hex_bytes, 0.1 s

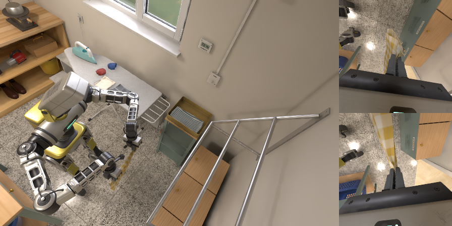R -127 1136 305, 14 97 -18, 88 -21 -43, 3. L -34 1135 499, 13 97 -22, 88 -21 -43, 3. Base. Camera 2195, 14 80 58, 98 -18 0

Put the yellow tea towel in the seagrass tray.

8008008007FD8057F0FFF800800800800800800FE48B2807876
